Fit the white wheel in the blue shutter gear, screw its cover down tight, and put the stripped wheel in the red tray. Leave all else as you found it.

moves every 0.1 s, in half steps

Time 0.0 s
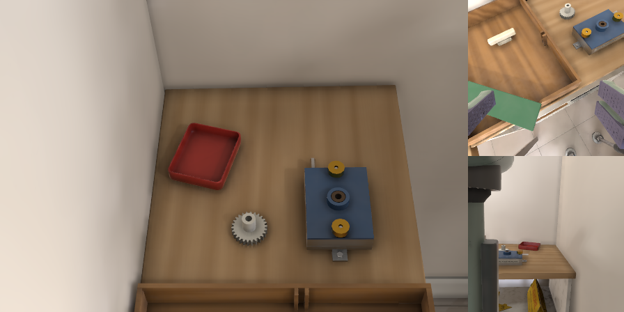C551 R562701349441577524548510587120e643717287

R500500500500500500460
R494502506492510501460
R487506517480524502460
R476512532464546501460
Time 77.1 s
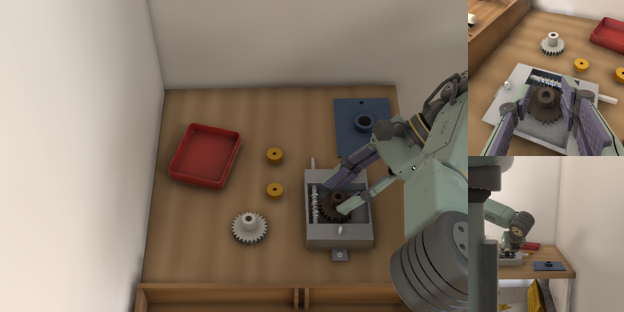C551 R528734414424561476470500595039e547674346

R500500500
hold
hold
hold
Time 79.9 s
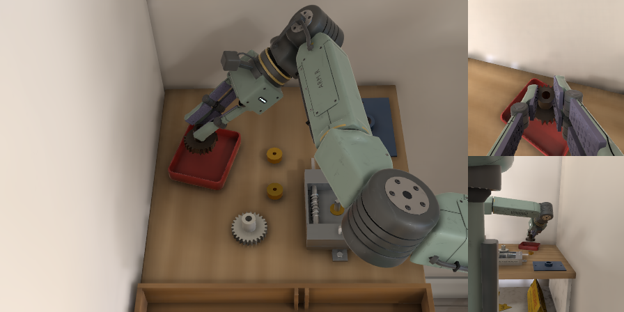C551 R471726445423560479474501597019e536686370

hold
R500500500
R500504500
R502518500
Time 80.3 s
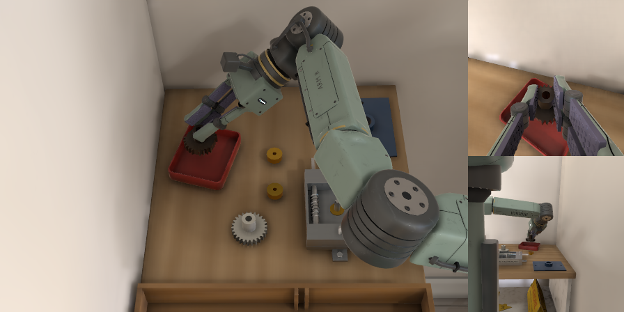C551 R471727445423560479474500597019e536686370

R504534498
R504542498
R504542498
R504532498
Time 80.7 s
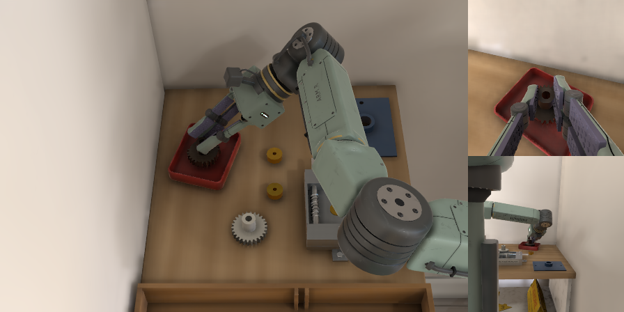C551 R472735445423560479474501597019e535689369

R502522500500502500519
hold
hold
hold
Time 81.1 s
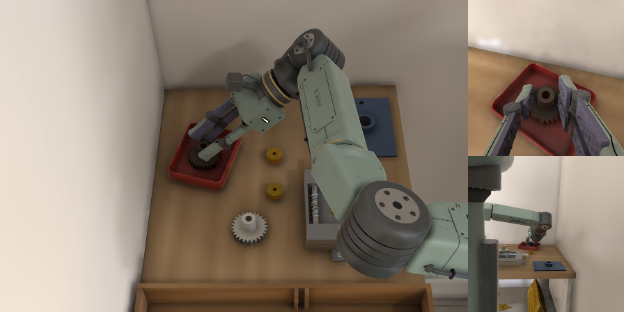C551 R472737445423560480475501597036e534690369

hold
hold
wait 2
R500472500
R502446496
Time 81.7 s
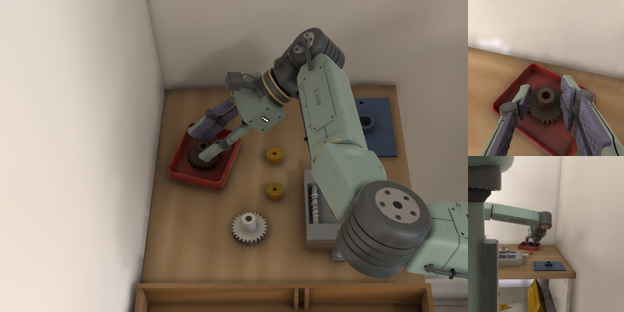C551 R472737445423560479475501597038e535689369

R510432479502498500500
R521440458
R535458433500498500500e511498433
R543480416e511514415
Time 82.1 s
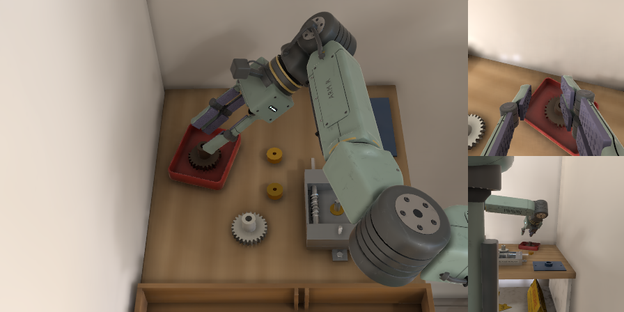C551 R475723439423560479474500597039e537685360

R545494408500498500500
R547500406
R549504408
R543508414500496500500
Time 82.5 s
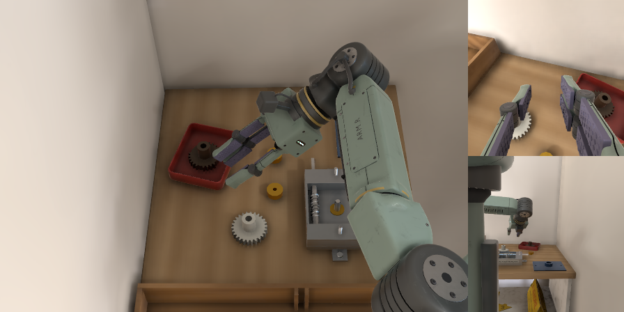C551 R486722417423560479474499596039e543685340

R535516431
R523520456
R510514479
R504506494
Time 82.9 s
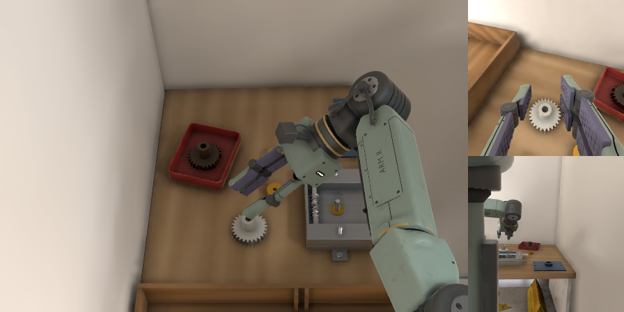C551 R492725407423560478472499596039e548687330

hold
hold
R500524500
R500546500
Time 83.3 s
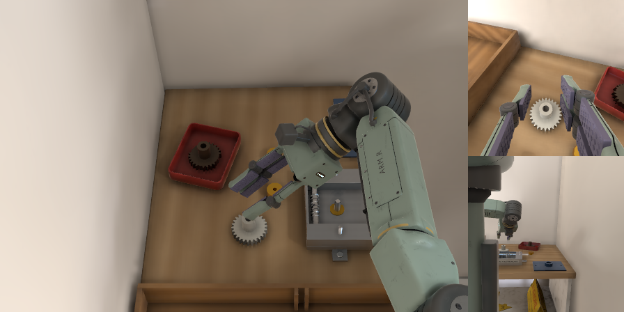C551 R492727407423560478472499596038e548687330

R500556500
R500550502
R500536502
R500518500
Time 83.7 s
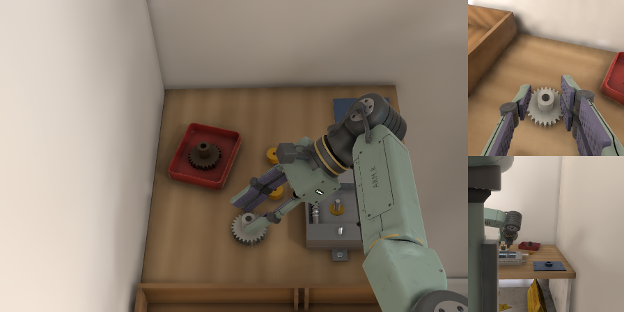C551 R492737407423560478472499596039e546692331

R500506498
hold
hold
R500500500500500498461
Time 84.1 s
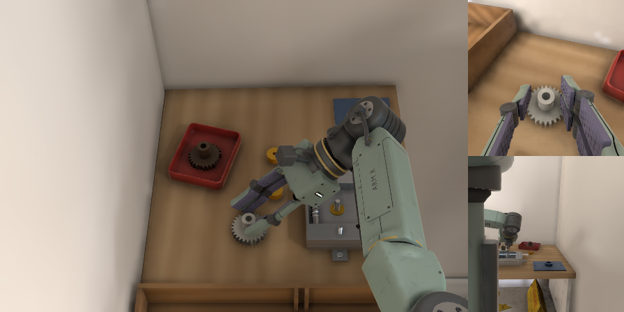C551 R492738407423560478472500596038e546692331

hold
R500500500500500500500
hold
hold
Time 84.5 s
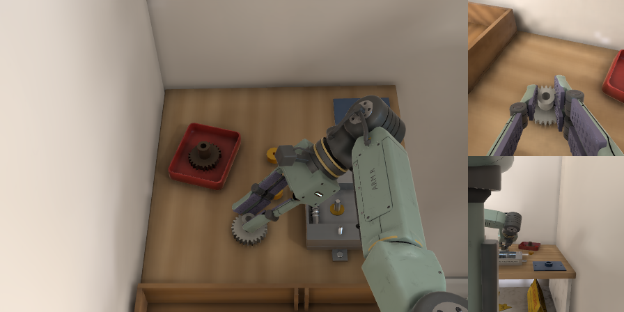C551 R492738407423560478472500596021e546692331

hold
hold
hold
hold
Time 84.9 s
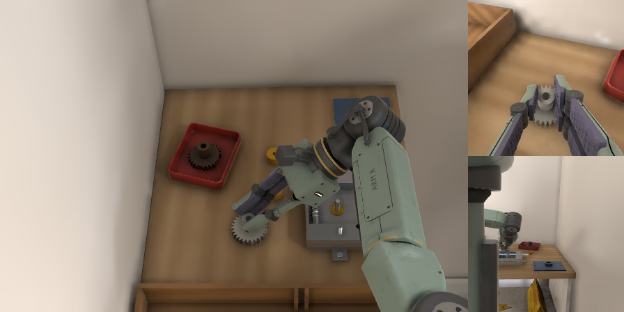C551 R492738407423560478472500596021e546692331

hold
R500486500
R500470500
R500458500
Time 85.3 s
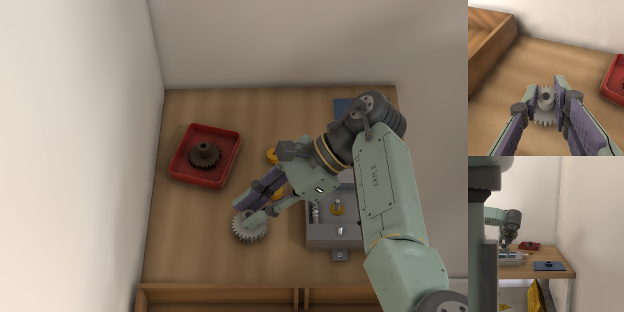C551 R492734407423560478472500596020e546691331

R504450502
R518444505
R539440509
R565456515498498500500
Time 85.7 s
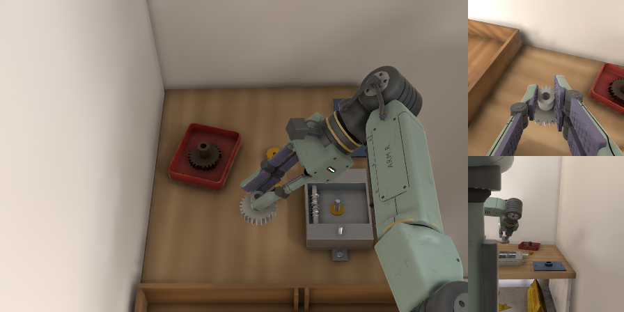C551 R497722408423560478472499596020e548686331

R588476519
R600490522500498500500
R598500520
R592510519500498500500
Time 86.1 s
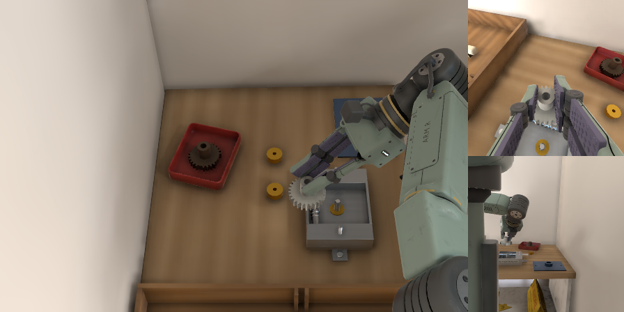C551 R518721412423560477471499596020e548681336

R579520516
R555530512
R531534508500498498500
R514524503
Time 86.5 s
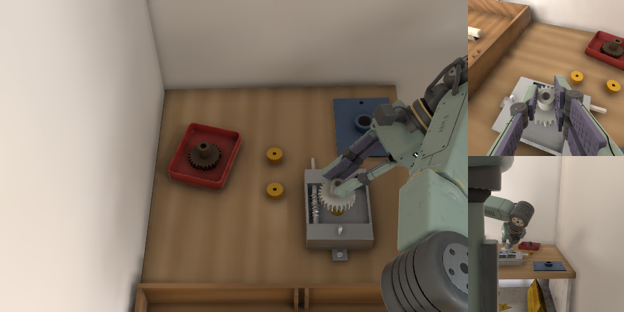C551 R528726414423560476470500595021e545679344

hold
R500502500
hold
hold
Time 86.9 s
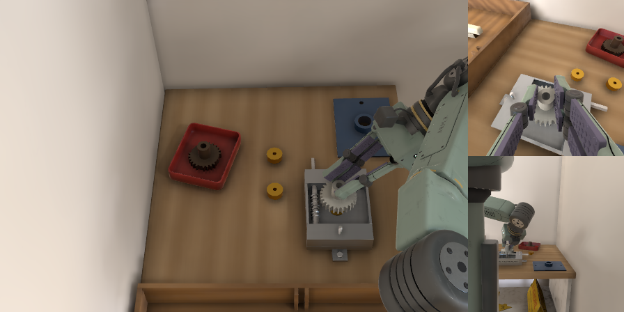C551 R528727414424560476470500595020e544680344

hold
R500502500
R500504500
R502508500
R502514500
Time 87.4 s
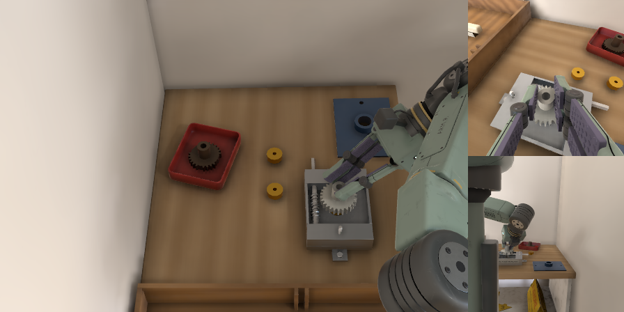C551 R528728414424560476470500595020e544680344

R500520500
R500524500
R500526500
R500526500
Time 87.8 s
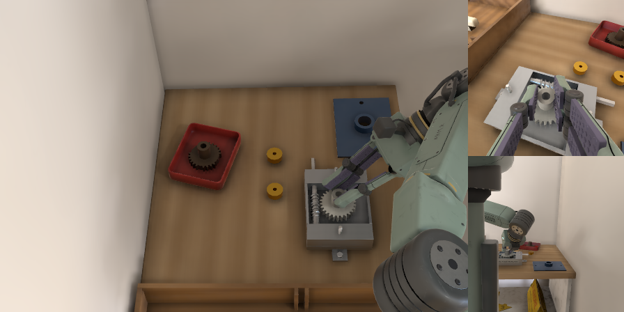C551 R528733414424560476470500595020e543681345

R500516500
hold
hold
R500504500500500498518
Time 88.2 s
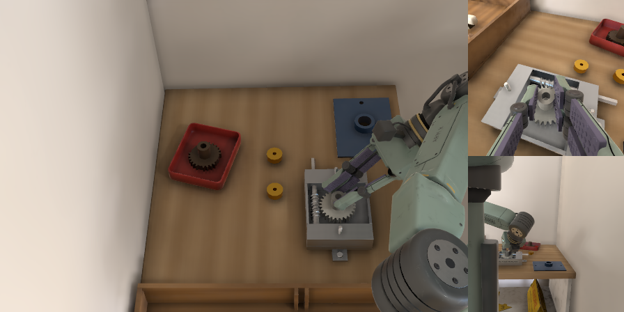C551 R528734414423560476470500595020e543682346

hold
R500502500
hold
hold
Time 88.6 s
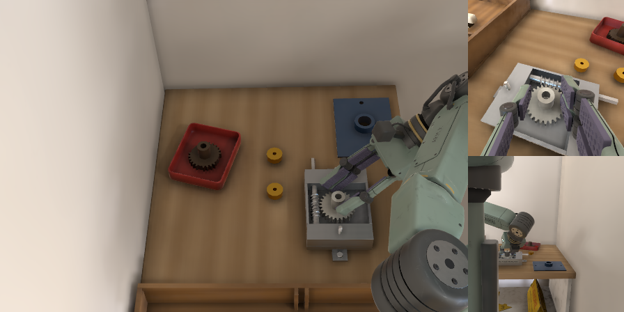C551 R528735414424560476470500595039e543682346

hold
R500484500
R500456500
R503442508502500494511
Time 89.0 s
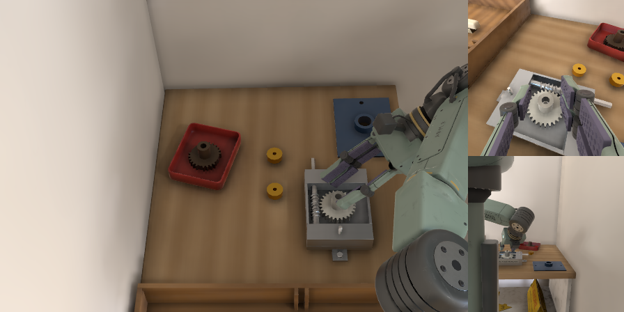C551 R528731414424560476470500595039e544681345

R506450520505500482500e510484497
R511466539510500469500e511476509
R519480559511500465500e500480530
R524490574511500463500
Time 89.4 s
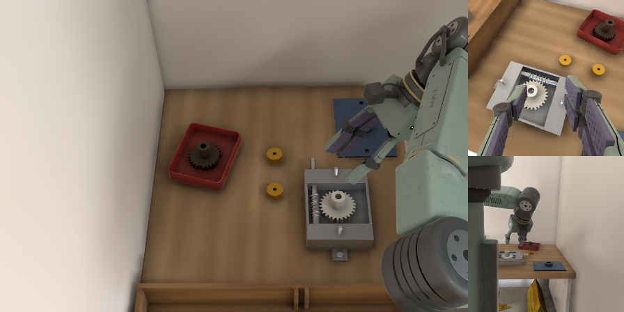C551 R531722424440577481470500595050e545677347

R525496584513500461500
R525502584513500463500
R525502586513500463500
R527502586513500463500
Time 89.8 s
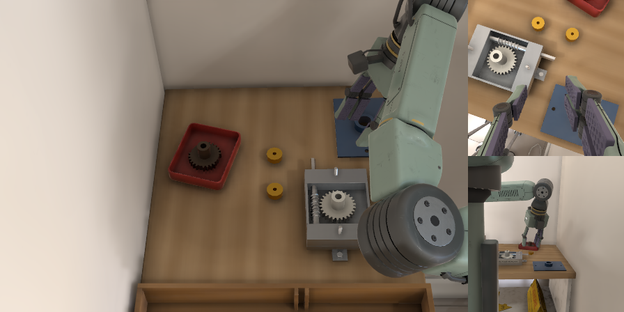C551 R537722442464592488470500595050e540679361

R527504584513500463500e475534564
R524510578513500463500
R522520569513500463500
R516526551511500467500
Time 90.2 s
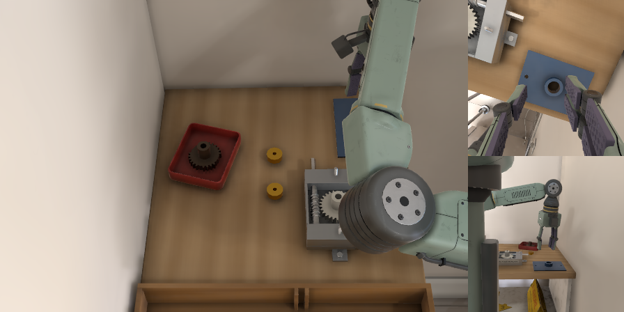C551 R542725458490599496470501595050e535687373

R511530531510500475500
R505524514507500485500
R500512504504500494500
hold
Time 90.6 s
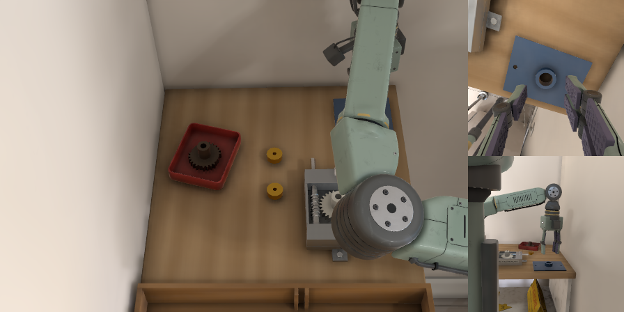C551 R543729461500600500470500595050e533693375

hold
hold
R500524498e505486490
R500548498e503492486
R500558498e497510488
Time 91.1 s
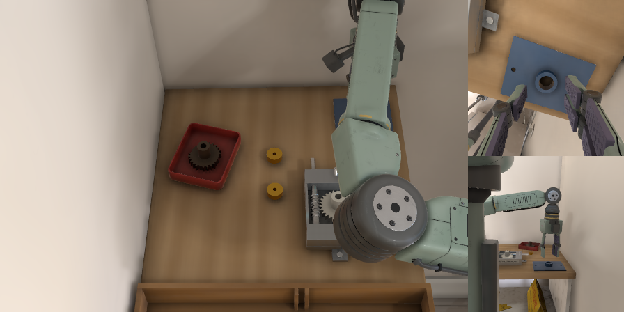C551 R543734460500600500470500595050e534692373

R500554500
R500538500
R500520500
hold
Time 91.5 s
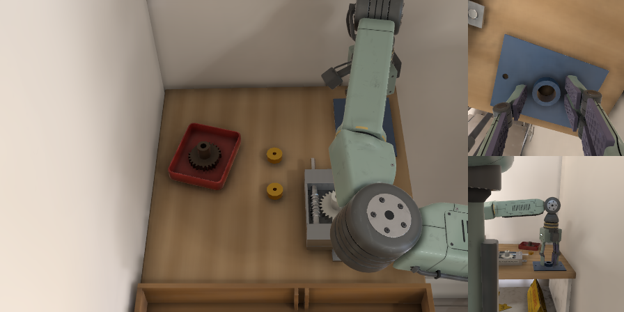C551 R543742460500600500470500595050e533695372

hold
R500500500500500500460
R500500500500500500460
R500500500500500500460
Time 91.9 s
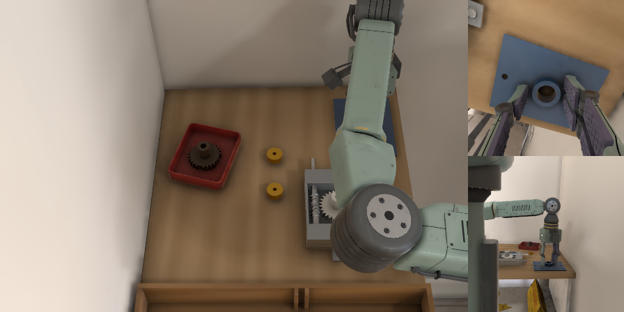C551 R543742461500600500470500595043e533695372

R500500500500500500460
R500500500500500500464
hold
hold
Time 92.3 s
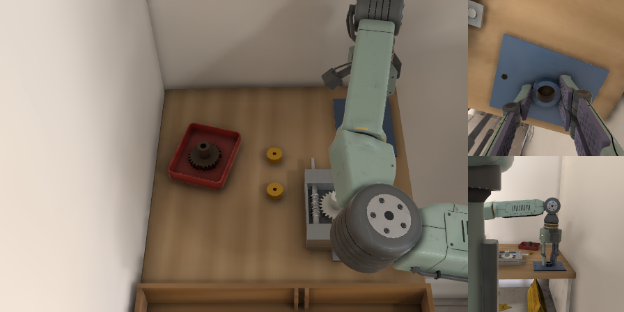C551 R543742461500600500470500595034e533695372

hold
hold
hold
R500480500
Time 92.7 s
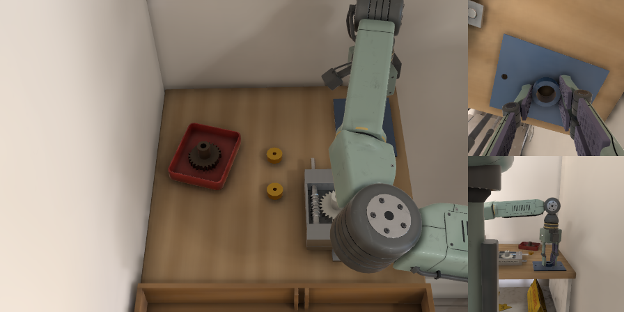C551 R543742461500600500470500595034e533695372

R500460500
R500444500
R498440496
R492440479
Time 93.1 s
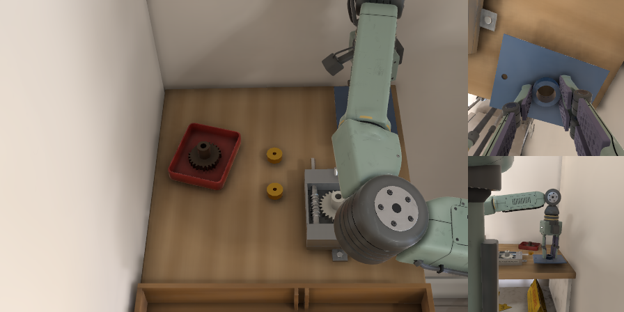C551 R543732460500600500470500595034e534690372

R484448455
R477464432
R471482414e506510423
R468496406
